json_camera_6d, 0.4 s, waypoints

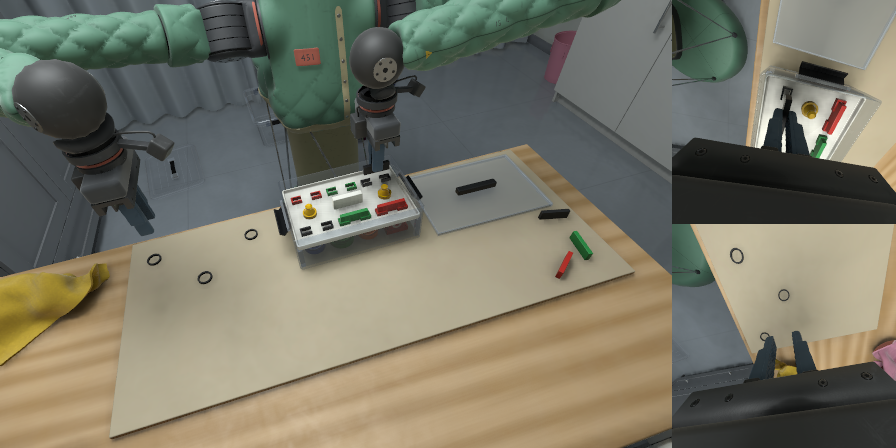R -304 -6 581, 8 67 74, 28 70 -66, 24. L 80 -122 730, 7 66 75, 28 70 -65, 7. Camera 587, -8 -66 -74
{"right": {"position": [-0.304, -0.006, 0.581], "rotation": [0.958, -0.255, 0.132, 0.277, 0.702, -0.656], "gripper": 0.024}, "left": {"position": [0.080, -0.122, 0.730], "rotation": [0.958, -0.254, 0.133, 0.277, 0.704, -0.653], "gripper": 0.007}}

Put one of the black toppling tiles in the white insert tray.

{"right": {"position": [-0.304, -0.006, 0.581], "rotation": [0.958, -0.255, 0.132, 0.277, 0.702, -0.657], "gripper": 0.024}, "left": {"position": [0.080, -0.114, 0.740], "rotation": [0.959, -0.252, 0.133, 0.276, 0.705, -0.653], "gripper": 0.000}}
